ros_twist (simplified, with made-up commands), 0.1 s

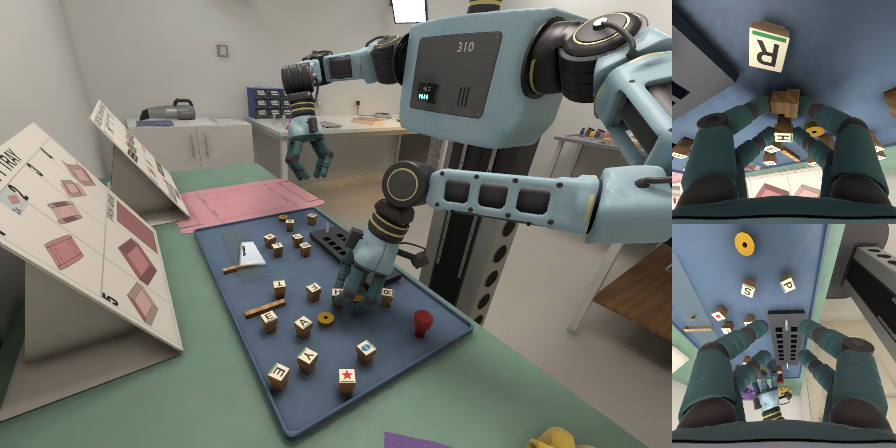R 334 -180 152, 0 34 -94, -100 0 0, 30, tips 19 -23 131, 19 23 131, -19 23 131, -19 -23 131. L 419 135 31, 30 -17 -94, 50 87 0, 21, tips 19 18 130, 19 -19 130, -19 -15 129, -19 15 129. Base. Camera 671 471 374, -49 -75 -44, -85 52 6

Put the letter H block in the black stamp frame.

right_twist: {linear: {x: 0.000, y: 0.000, z: 0.000}, angular: {x: 0.00, y: 0.00, z: 0.00}}
right_gripper: {position: 0.030}
right_thumb: {thumb_x: 0.000, thumb_y: 0.000, thumb_z: 0.000}
right_index: {index_x: 0.000, index_y: 0.000, index_z: 0.000}
right_middle: {middle_x: 0.000, middle_y: 0.000, middle_z: 0.000}
right_ring: {ring_x: 0.000, ring_y: 0.000, ring_z: 0.000}
left_twist: {linear: {x: 0.000, y: 0.000, z: 0.000}, angular: {x: 0.00, y: 0.00, z: 0.00}}
left_gripper: {position: 0.007}
left_thumb: {thumb_x: 0.005, thumb_y: 0.110, thumb_z: 0.050}
left_index: {index_x: 0.000, index_y: -0.180, index_z: 0.100}
left_middle: {middle_x: 0.000, middle_y: -0.150, middle_z: 0.085}
left_ring: {ring_x: 0.000, ring_y: 0.144, ring_z: 0.085}
cmd_vel: {linear: {x: 0.000, y: 0.000}, angular: {z: 0.00}}
